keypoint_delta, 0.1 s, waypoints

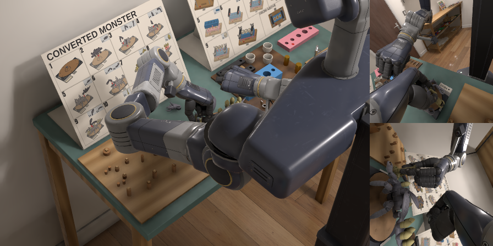R 130 1225 1281, -29 68 67, -92 -39 1, 0, tips 21 44 80, 17 47 124, 6 44 75, -10 40 66, -22 39 60. L 62 1258 1164, 8 97 -24, -99 4 -16, 0, tips 16 -35 124, 16 -55 126, 7 -44 68, -10 -41 61, -21 -41 55. Base. Camera 1345, 1 73 68, 100 -1 0

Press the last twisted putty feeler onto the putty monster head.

R499499500500502499500502499t500500500i500500500m500499500r500500501l500500501 L499505499t501480493i503520491m500500499r500499498l500500498 B500500500
